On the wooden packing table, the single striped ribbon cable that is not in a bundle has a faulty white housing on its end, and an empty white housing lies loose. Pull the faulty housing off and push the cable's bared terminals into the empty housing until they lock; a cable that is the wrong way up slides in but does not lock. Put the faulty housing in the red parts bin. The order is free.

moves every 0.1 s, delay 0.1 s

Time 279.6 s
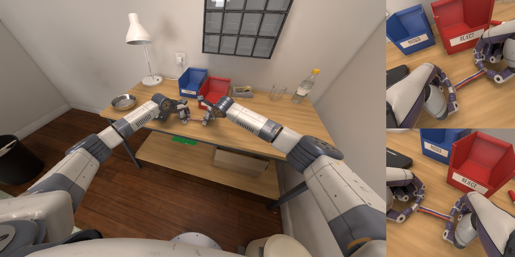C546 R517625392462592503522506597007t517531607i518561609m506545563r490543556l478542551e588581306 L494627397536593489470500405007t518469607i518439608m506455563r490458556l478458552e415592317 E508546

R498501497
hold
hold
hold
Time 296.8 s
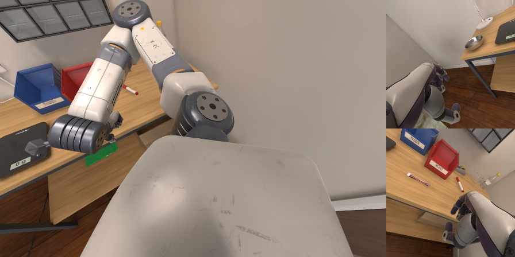C555 R428600320494599516462483591010t518529607i518565608m506543574r490540566l478539560e462534365 L379585207467594507592534480039t515490615i515416617m506457574r490460566l479461560e434573120 E418555

hold
hold
hold
R492518496500499500500e488498493
R486537493500497500500e477504485
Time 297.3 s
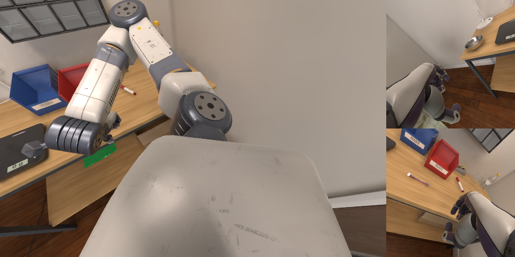C555 R427600319493599516461483591010t518529607i518565608m506543574r490540566l478539560e461534364 L380585206467594507592534481039t515490615i515416617m506457574r490460566l479461560e435573119 E418555

R493550492501496500500e474518486
R506553493500497500500e481534492
R519554496500497500500e487539496
R525552499e491537496 Le500500500
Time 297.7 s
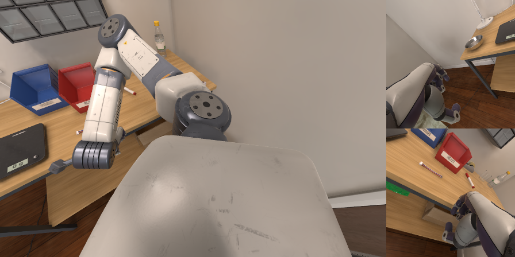C555 R426620316493599516457483589010t518529607i518565608m506543574r490540566l478539560e452541359 L380585206467594507592534481039t515490615i515416617m506457574r490460566l479461560e435573119 E418555

R531549502e500542501
R534545505e514550508
R539541510500500499500e528551514
R543538513e537547516
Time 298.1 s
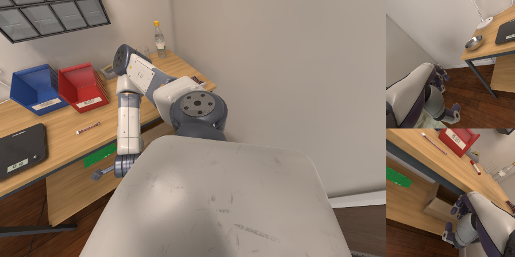C555 R438639317493598516456483588010t518529607i518565608m506543574r490540566l478539560e452559360 L380585206467594507592534481039t515490615i515416617m506457574r490460566l479461560e435573119 E418555

R545533514501501499500e543542517
R546529515501502498500e548535516
R549525518501503498500e553526516
R550522520501503498500e555517515
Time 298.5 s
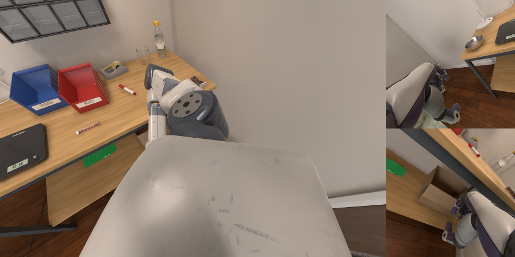C555 R457653323496598517457483589010t518529607i518565608m506543574r490540566l478539560e468576366 L380585206467594507592534481039t515490615i515416617m506457574r490460566l479461560e435573119 E418555

R548522522501504498500e554510514
R544526523501504498500e550506511
R540529525501504498500e545502508
R539531527501505498500e539499506
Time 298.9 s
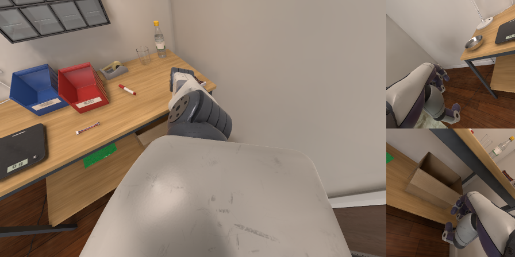C555 R476662332499598519461482590010t518529607i518565608m506543574r490540566l478539560e490581371 L380585206467594507592534481039t515490615i515416617m506457574r490460566l479461560e435573119 E418555

R539530529500506498500e529496503
R539529530500506498500
R539526532501506497500
R539524532501506497500e518495502
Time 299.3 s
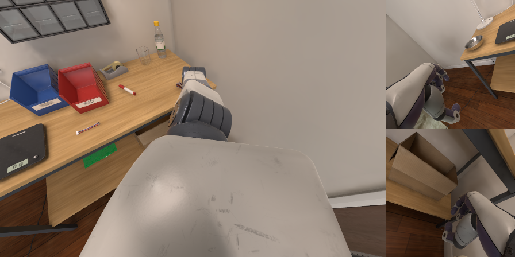C555 R492675344504598520468483593010t518529607i518565608m506543574r490540566l478539560e502580373 L380585206467594507592534481039t515490615i515416617m506457574r490460566l479461560e435573119 E418555

R535521529501506498500
R531518525500505498500
R522513518500504498500
R515509512500503499500
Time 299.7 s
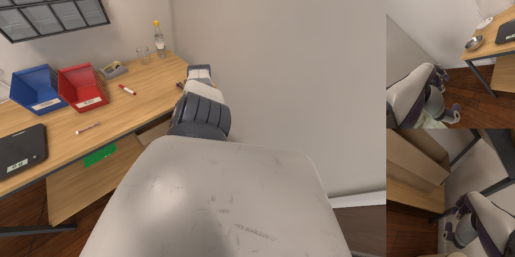C555 R506683355508598520474483595010t518529607i518565608m506543574r490540566l478539560e508579373 L380584206467594507592534481039t515490615i515416617m506457574r490460566l479461560e435573119 E418555

R507505506
hold
hold
hold
R507509519499503501500
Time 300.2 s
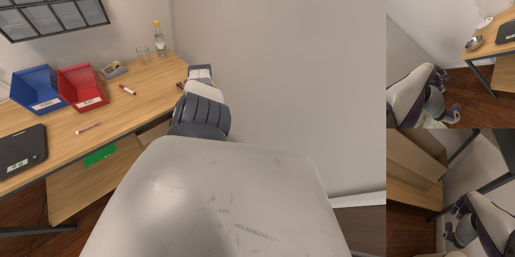C555 R508685357509598520476483596010t518529607i518565608m506543574r490540566l478539560e509579373 L380585206467594507592534481039t515490615i515416617m506457574r490460566l479461560e435573119 E418555

R514518537498506502500e511491502
R517521545497508503500e521488502
R516518541497508503500e526491500
R516515538497508502500e527493498
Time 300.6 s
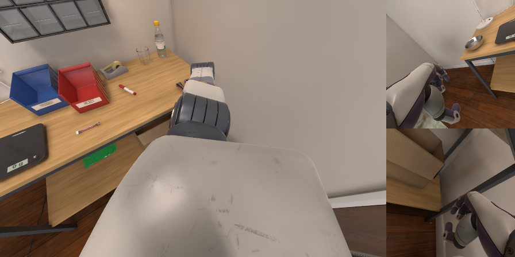C555 R513691369508598517483485597010t518529607i518565608m506543574r490540566l478539560e513576374 L380585206467594507592534481039t515490615i515416617m506457574r490460566l479461560e435573119 E418555

R515512535498508502500e526495497
R516510534498509503500e525496496
R518510534498512503500e524498495
R521508537498515504500e524498494
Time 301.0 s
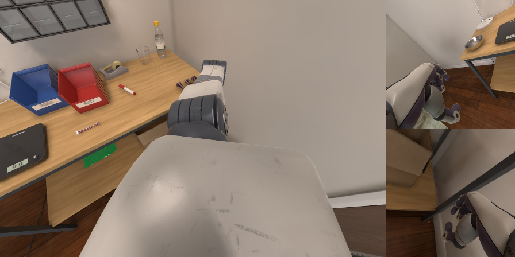C555 R519696383506599513495488599010t518529607i518565608m506543574r490540566l478539560e523574373 L380585206467594507592534481039t515490615i515416617m506457574r490460566l479461560e435573119 E418555

R523506537499516504500e521498494
R521503533499515503500e516499495
R517502527499513502500e511501496
R512502519500510502500
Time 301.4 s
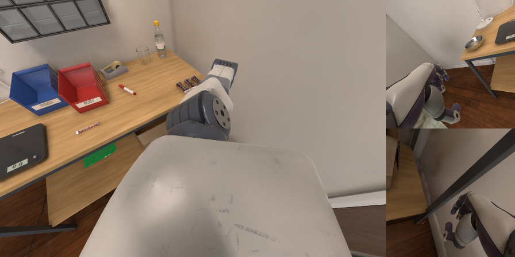C555 R528699397503600509516490598010t518529607i518565608m506543574r490540566l478539560e532573370 L380584206467594507592534481039t515490615i515416617m506457574r490460566l479461560e435573119 E418555

R508501512500506501500
hold
hold
hold
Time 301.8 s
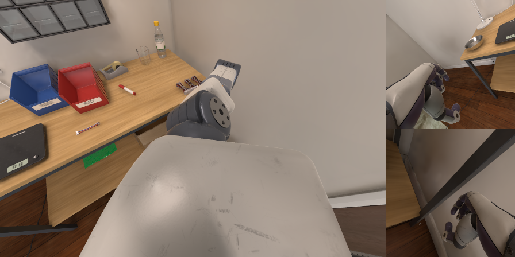C555 R531700403502600508526491596010t518529607i518565608m506543574r490540566l478539560e533574370 L380585206467594507592534481039t515490615i515416617m506457574r490460566l479461560e435573119 E418555

hold
R500503500 L500503500
R500506500e501507500 L500506500e500507500
R500510500e500510500 L500510500e500511500
R500513500e499513501 L500513500e499514500
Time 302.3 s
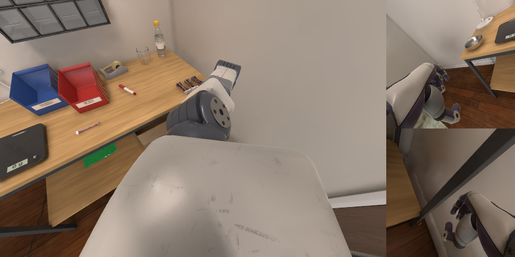C555 R531700403502600508526491596010t518529607i518565608m506543574r490540566l478539560e534574369 L380585206467594507592534481039t515490615i515416617m506457574r490460566l479461560e435573119 E418555

R499517500e500517500 L500516500e500517500
R500520500e500520500 L500520500e500520500
R500523500e501523499 L500523500e501522500
R500526500e502527498 L500527500e501523499
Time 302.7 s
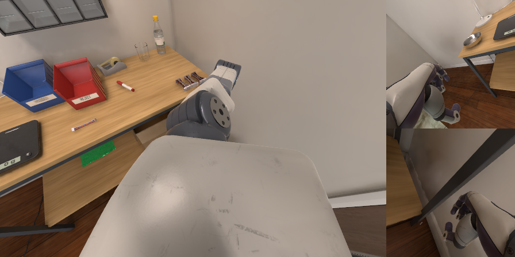C555 R531700403503600508526491596010t518529607i518565608m506543574r490540566l478539560e534574370 L380585206467594507592534481039t515490615i515416617m506457574r490460566l479461560e435573119 E418555

R500528500e503528497 L500528500e502525499
R500524500e501524499 L500524500e501523500
R500521500e500521500 L500521500e500521500
R500520500e500520501 L500520500e499521500
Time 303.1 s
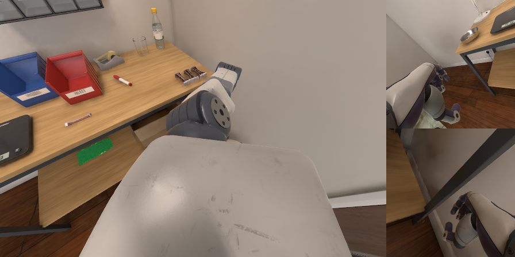C555 R531702403503600508526491596010t518529607i518565608m506543574r490540566l478539560e534576369 L380587206467594507592534481039t515490615i515416617m506457574r490460566l479461560e436574119 E418555

R500523500e500523500 L500523500e500523500
R500522500e499522501 L500522500e500523500
R500522500e499522501 L500522500e500522500
R501522500e500522500 L500522500e500522500
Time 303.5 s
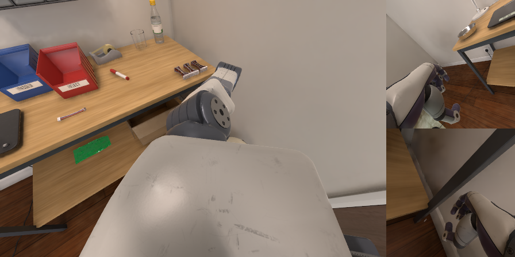C555 R531701403503600508526491596010t518529607i518565608m506543574r490540566l478539560e534576369 L380586206467594507592534481039t515490615i515416617m506457574r490460566l479461560e436574119 E418555

R500522500e500522500 L500522500e500522500
R500523500e500523500 L500522500e500523500
R500523500e500523500 L500523500e500523500
R500523500e500523500 L500523500e500523500
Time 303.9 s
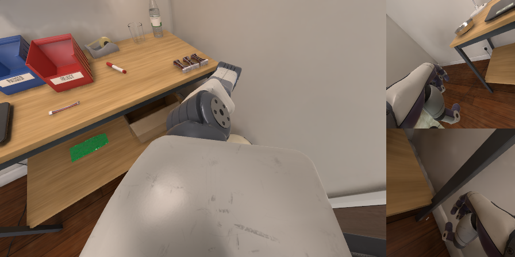C555 R531701403503600508526491596010t518529607i518565608m506543574r490540566l478539560e534576369 L380586206467594507592534481039t515490615i515416617m506457574r490460566l479461560e436574119 E418555

R500521500e500521500 L500522500e500522500
R500521500e500521500 L500521500e500521500
R500521500e500521500 L500521500e500521500
R500521500e500521500 L500521500e500521500
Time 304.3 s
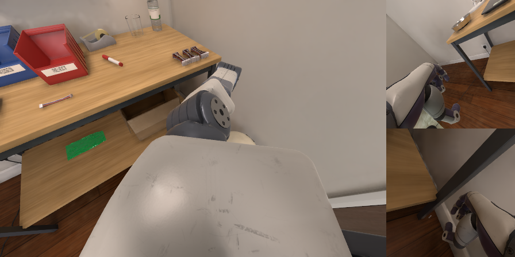C555 R531701403503600508526491596010t518529607i518565608m506543574r490540566l478539560e534576369 L380586206467594507592534481039t515490615i515416617m506457574r490460566l479461560e436574119 E418555

R500521500e500521500 L500521500e500521500
R500521500e500521500 L500521500e500521500
R500521500e500521500 L500521500e500521500
R500521500e500521500 L500521500e500521500
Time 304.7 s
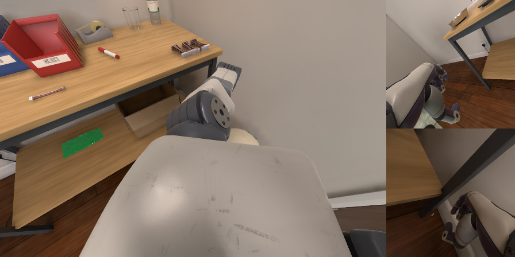C555 R531702403503600508526491596010t518529607i518565608m506543574r490540566l478539560e534576369 L380586206467594507592534481039t515490615i515416617m506457574r490460566l479461560e436574119 E418555

R500521500e500521500 L500521500e500521500
R500521500e500521500 L500521500e500521500
R500520500e500520500 L500521500e500521500
R500519500e500519500 L500520500e500520500
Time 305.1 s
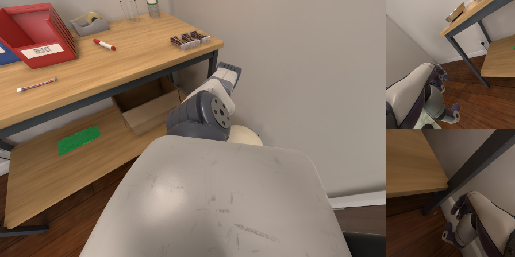C555 R531702403503600508526491596010t518529607i518565608m506543574r490540566l478539560e534576369 L380587206467594507592534481039t515490615i515416617m506457574r490460566l479461560e436574119 E418555

R500519500e500519500 L500519500e500520500
R500520500e500520500 L500519500e499519500
R500522500e500522500 L500522500e500521500
R500521500e499521501 L500521500e500522500
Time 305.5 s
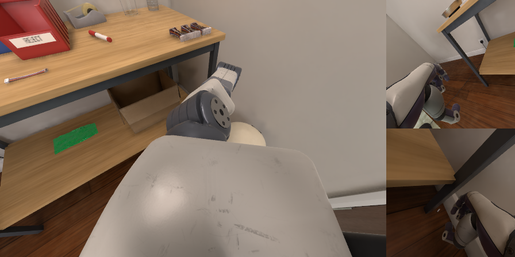C555 R531701403503600508526491596010t518529607i518565608m506543574r490540566l478539560e534576369 L380586206467594507592534481039t515490615i515416617m506457574r490460566l479461560e436574119 E418555

R500520500e499520501 L500520500e500521500
R500521500e500521500 L500521500e500521500
R500521500e500521500 L500521500e500521500
R500521500e500521500 L500521500e500521500
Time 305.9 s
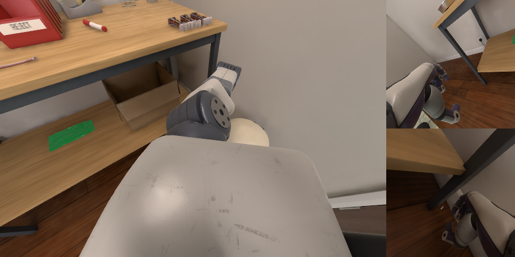C555 R531701403503600508526491596010t518529607i518565608m506543574r490540566l478539560e534576369 L380586206467594507592534481039t515490615i515416617m506457574r490460566l479461560e436575119 E418555

R500521500e500522500 L500522500e500521500
R500522500e500522500 L500522500e500522500
R500522500e500522500 L500522500e500522500
R500521500e500521500 L500520500e500521500
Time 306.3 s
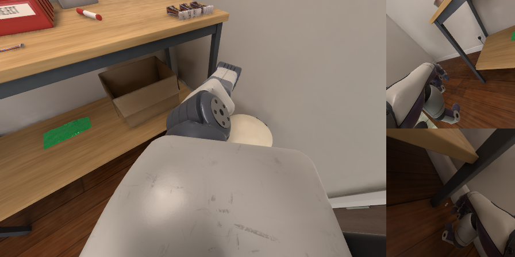C555 R531701403503600508526491596010t518529607i518565608m506543574r490540566l478539560e534577369 L380586206467594507592534481039t515490615i515416617m506457574r490460566l479461560e436575119 E418555

R500519500e499519501 L500519500e499520500
R500515500e497515503 L500515500e498519501
R500511500e497511503 L500512500e498515501
R500508500e499508501 L500507500e499509500
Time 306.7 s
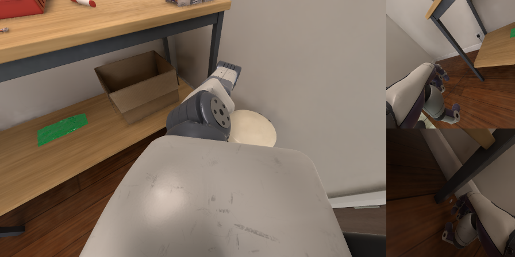C555 R531700403502600508526491596010t518529607i518565608m506543574r490540566l478539560e534574369 L380585206467594507592534481039t515490615i515416617m506457574r490460566l479461560e435574119 E418555

Re500505500 L500504500
hold
hold
R501501501
R505504506500501500500
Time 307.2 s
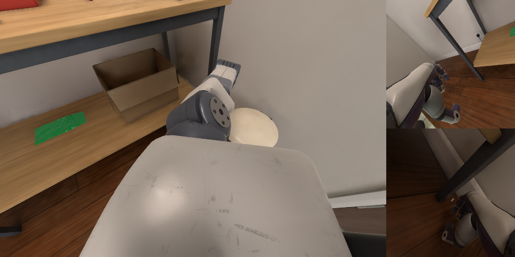C555 R531699403503600508526491596010t518529607i518565608m506543574r490540566l478539560e533573370 L380584206467594507592534481039t515490615i515416617m506457574r490460566l479461560e435573119 E418555

R509507511500502499500
R511509514500502498500
R512509515500502497500e509512492
R512508515500503497500e509512492
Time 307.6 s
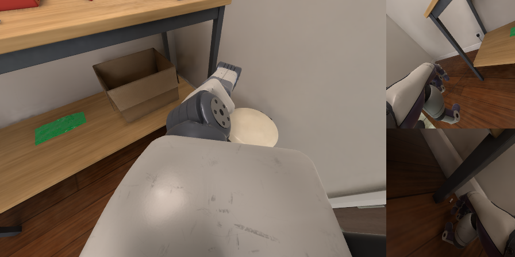C555 R534701406503600508527491596010t518529607i518565608m506543574r490540566l478539560e534576369 L380585206467594507592534481039t515490615i515416617m506457574r490460566l479461560e435573119 E418555

R512508516500504497500e507513492
R511508516500505498500e506514492
R512507516500506498500e504514492
R512506516501509499500e499514494
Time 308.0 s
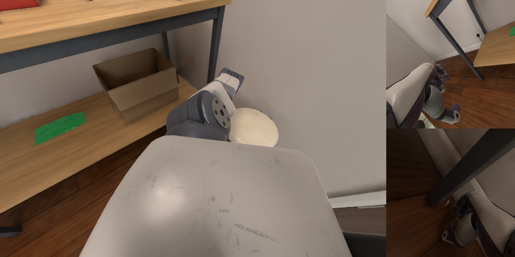C555 R539705413508599508532490594010t518529607i518565608m506543574r490540566l478539560e538581365 L380584206467594507592534481039t515490615i515416617m506457574r490460566l479461560e435573119 E418555

R509506517501511500500
R505506518503512503500
R501504518505511506500
R498503516507509507500
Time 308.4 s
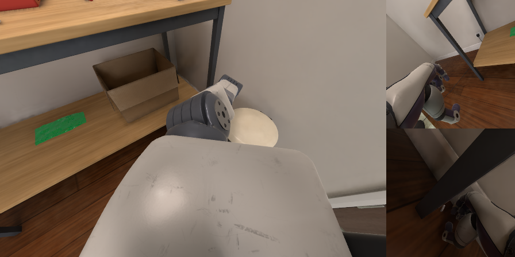C555 R543708420508599508545489589010t518529607i518565608m506543574r490540566l478539560e537587363 L380585206467594507592534481039t515490615i515416617m506457574r490460566l479461560e435573119 E418555

R496502513507506507500
R496502510505503505500
R497501507503502504500
R499501504502502502500
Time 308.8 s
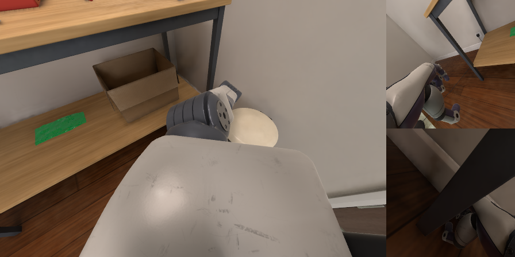C555 R541709425501599515554487583010t518529607i518565608m506543574r490540566l478539560e537592360 L380585206467594507592534481039t515490615i515416617m506457574r490460566l479461560e435573119 E418555

hold
hold
hold
R499501501499499500500
R499503502498498500500
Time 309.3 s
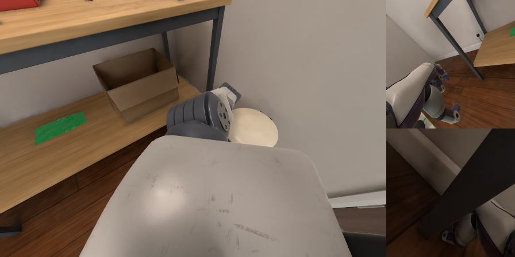C555 R541709427499598517556486582010t518529607i518565608m506543574r490540566l478539560e536593360 L380585206467594507592534481039t515490615i515416617m506457574r490460566l479461560e435573119 E418555

R500504502498498500500
R501504500
R500504500
R500504500
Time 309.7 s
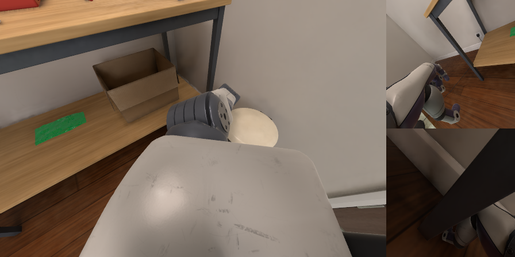C555 R541710427499599515554488583010t518529607i518565608m506543574r490540566l478539560e536595359 L380585206467594507592534481039t515490615i515416617m506457574r490460566l479461560e435573119 E418555

R500504500
R500504500
R500503500
hold
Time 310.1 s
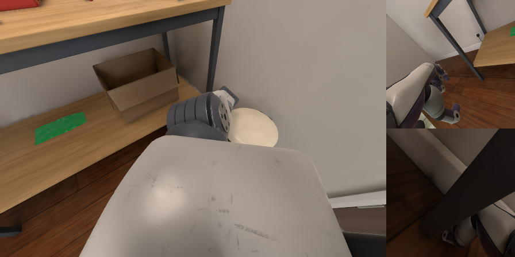C555 R541712427498599515554488583010t518529607i518565608m506543574r490540566l478539560e535597358 L380585206467594507592534481039t515490615i515416617m506457574r490460566l479461560e435573119 E418555

hold
hold
Rt500505500i501495500
hold
Ri501495500
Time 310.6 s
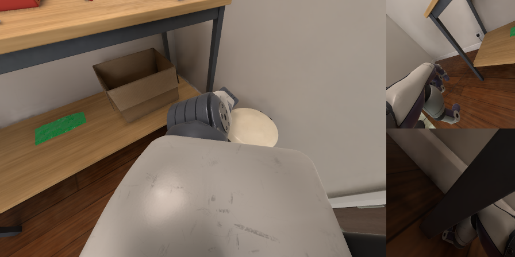C555 R541712427498599515554488583007t518531607i518563608m506543574r490540566l478539560e535597358 L380585206467594507592534481039t515490615i515416617m506457574r490460566l479461560e435573119 E418555

Rt500501499i500499499
Rt500503497i500497497m500500498r500500498l501500498
Rt501505497i501495497m500500497r500500497
Rm500500497l501501497
Rm500500497r500500497
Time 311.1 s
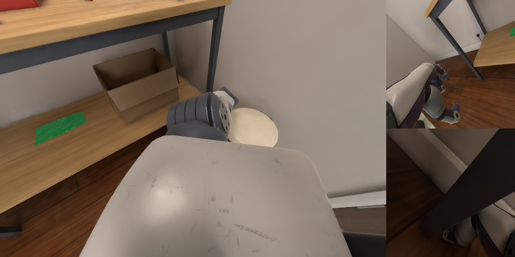C555 R541712427498599515554488583007t517531606i518562607m506544572r490540564l479539558e535597358 L380585206467594507592534481039t515490615i515416617m506457574r490460566l479461560e435573119 E418555

Rt500506498m500500497r500500497l501500497
Ri500495498m500500497l500500498
Rm500500497r500500497l500500498
R500500499500500499500m500500497l500500498
